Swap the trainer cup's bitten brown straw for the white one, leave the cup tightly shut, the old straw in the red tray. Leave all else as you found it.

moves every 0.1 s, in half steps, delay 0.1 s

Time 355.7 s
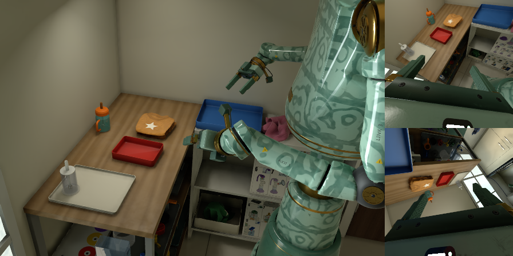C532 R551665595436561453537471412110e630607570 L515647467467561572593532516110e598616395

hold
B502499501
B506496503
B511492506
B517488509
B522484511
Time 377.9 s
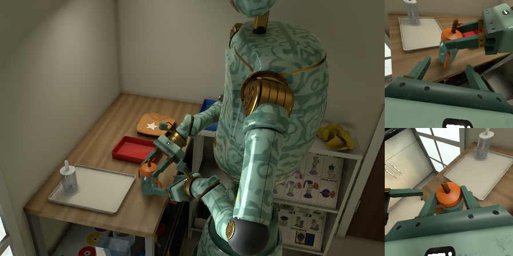C532 R470700499435555447437500578057e545676588 L486703487436547560568500573085e537649389

R502516502
hold
hold
hold
R500500500500500500500
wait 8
Re484496509
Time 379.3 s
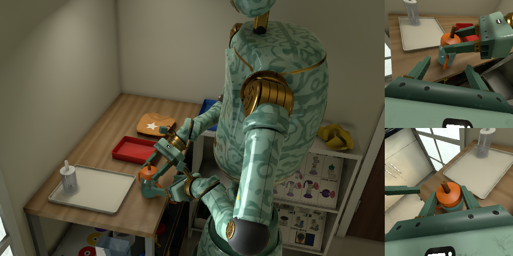C532 R470702499435554447437500578057e546676588 L486703487436547560568500573085e537649389

R502500500500500498500e471492517
R500500500500500498522e471492517
R500502500500500500500e484496509
R500504502504500496500 L496502504504500504500
R500504500515500483500 L482508511513500515500
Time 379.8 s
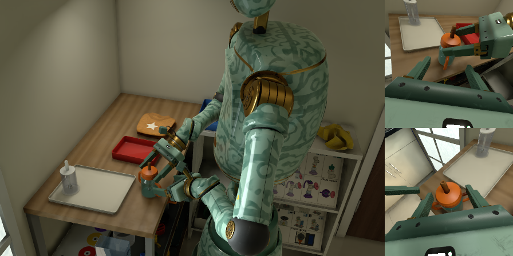C532 R470703499435556448437500578079e540674591 L485703487435546561568500573085e538650389

R500504500523502471500 L473516519521500523500
R500504500524506463500 L465522526521500523500
R500504500520514457500 L461526532517500519500
R500504500514526451500 L456528540
R502504500510538450500 L458526540
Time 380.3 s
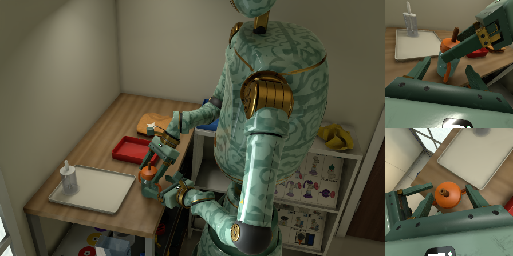C532 R470704499454581463444505583079e534676580 L477709494429525566568500573085e542659398

R502502502510546450500e501500394 L463522534500500500500
R502500502508544458500e485492421 L473518525
R500500502505526478500e465490483 L487508513
Re453490530
R502502504e448488544 L500500500500500500477
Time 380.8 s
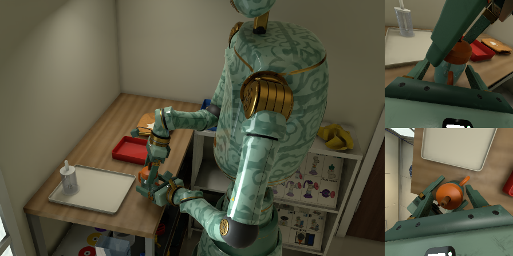C532 R470704499475595480476514596079e531675561 L469713501429524566568500573085e536665407

R502500502505516488500e462488506 L500500500
R502500502511540470500e484488447
R502498500511540472500e478486453
R502500500505520486500e458482504
Re446478538
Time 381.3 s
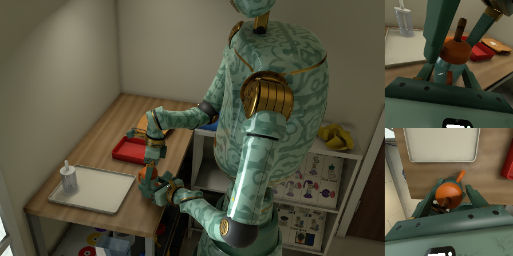C532 R471704499486599490499510600079e521672559 L469713501429524566568500573062e536665407

R502500504e440474547
R502500502500500498500e440468543 L502500500500500500483
R502500502507518488500e452472508
R502498504515542473500
R502498500513554475500 L500498500
